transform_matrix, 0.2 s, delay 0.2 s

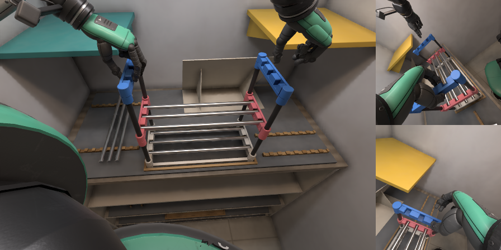R 539 -14 418, 24 10 -97, 46 -89 2, 34, tips 15 22 125, 24 71 125, 6 71 125, -10 40 66, -21 39 59. L 350 340 380, 4 1 -100, -48 88 -1, 18, tips 15 -30 124, 23 -63 125, 6 -63 126, -10 -43 56, -22 -41 51. Base. Head 26 49. Camera 72 34 624, 59 29 -75, 44 -90 0
right matrix: 0.854 0.463 0.236 0.539 0.451 -0.886 0.103 -0.014 0.257 0.019 -0.966 0.418; gripper: 0.034; thumb: 0.015 0.022 0.125; index: 0.024 0.071 0.125; middle: 0.006 0.071 0.125; ring: -0.010 0.040 0.066; little: -0.021 0.039 0.059
left matrix: -0.875 -0.482 0.041 0.350 -0.482 0.876 0.013 0.340 -0.042 -0.009 -0.999 0.380; gripper: 0.018; thumb: 0.015 -0.030 0.124; index: 0.023 -0.063 0.125; middle: 0.006 -0.063 0.126; ring: -0.010 -0.043 0.056; little: -0.022 -0.041 0.051
base: 0.000 0.000 0.000
head: 0.451 0.849

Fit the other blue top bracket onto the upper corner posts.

right middle: 0.006 0.071 0.126; ring: -0.010 0.040 0.065
left matrix: -0.876 -0.480 0.042 0.350 -0.480 0.877 0.014 0.340 -0.043 -0.008 -0.999 0.372; gripper: 0.003; thumb: 0.017 -0.047 0.118; index: 0.023 -0.055 0.123; middle: 0.005 -0.055 0.121; ring: -0.010 -0.042 0.056; little: -0.021 -0.041 0.051
